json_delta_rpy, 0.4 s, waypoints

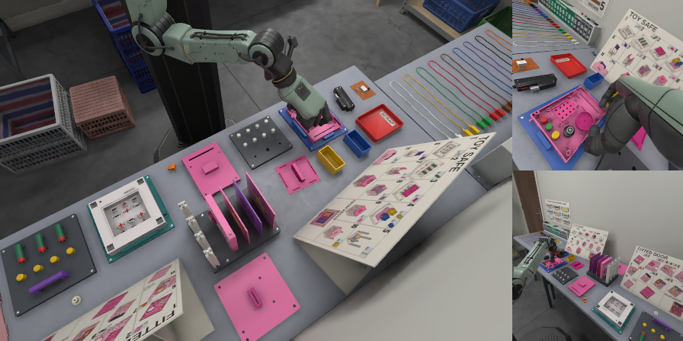R 308 362 64, -10 12 -99, 75 66 1, 28, tips 22 24 129, 23 89 131, 8 52 88, -13 48 79. Base. Camera 803 97 770, -44 10 -89, 19 98 1

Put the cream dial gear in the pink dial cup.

{"arm": {"position": {"x": 3.0, "y": -2.8, "z": 8.5}, "rotation": {"roll": -0.1, "pitch": 0.0, "yaw": 0.0}, "thumb": {"thumb_x": 0.0, "thumb_y": 2.0, "thumb_z": -0.5}, "index": {"index_x": 0.0, "index_y": -0.7, "index_z": -0.1}, "middle": {"middle_x": 0.0, "middle_y": 0.4, "middle_z": 0.8}, "ring": {"ring_x": 0.0, "ring_y": 0.0, "ring_z": 0.5}}}
